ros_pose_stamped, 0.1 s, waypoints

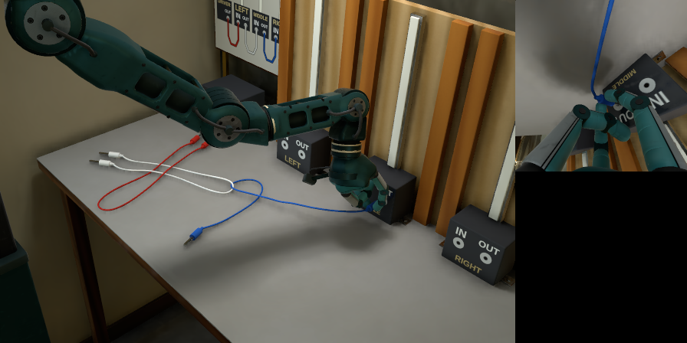R 603 -246 881, 43 -20 -88, 90 18 40, 22, tips 0 30 107, 13 8 153, -11 7 153. Base. Camera -249 -824 1638, 56 61 -56, 74 -67 1
pose: {position: {x: 0.6027, y: -0.2462, z: 0.8809}, orientation: {x: 0.637, y: 0.732, z: 0.067, w: 0.234}}
gripper: {position: 0.0222}
thumb: {thumb_x: 0.0000, thumb_y: 0.0299, thumb_z: 0.1066}
index: {index_x: 0.0132, index_y: 0.0076, index_z: 0.1532}
middle: {middle_x: -0.0113, middle_y: 0.0065, middle_z: 0.1532}
base: {forward: 0.0000, left: 0.0000, turn_left: 0.000}

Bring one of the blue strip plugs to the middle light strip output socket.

pose: {position: {x: 0.6096, y: -0.2463, z: 0.8814}, orientation: {x: 0.636, y: 0.731, z: 0.069, w: 0.236}}
gripper: {position: 0.0074}
thumb: {thumb_x: 0.0000, thumb_y: 0.0298, thumb_z: 0.1062}
index: {index_x: -0.0001, index_y: 0.0001, index_z: 0.1466}
middle: {middle_x: 0.0030, middle_y: -0.0019, middle_z: 0.1448}
base: {forward: 0.0006, left: 0.0000, turn_left: -0.001}
